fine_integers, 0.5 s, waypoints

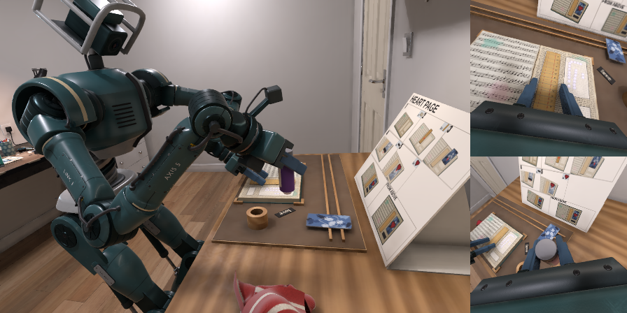R 602 -223 197, 55 55 -64, 71 -71 0, 29. L 483 73 41, 77 0 -64, 0 -100 0, 44. Base. Camera 641 -740 399, -27 91 -32, 96 25 -11
60244,-22256,19704,-23834,-9807,-11223,2884,48267,7321,4087,-28399,-46,-13346,4411,0,0,0

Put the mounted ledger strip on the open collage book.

60265,-22246,19707,-23835,-9808,-11222,1895,48344,7303,4964,-28399,-36,-13303,4411,-9,21,1
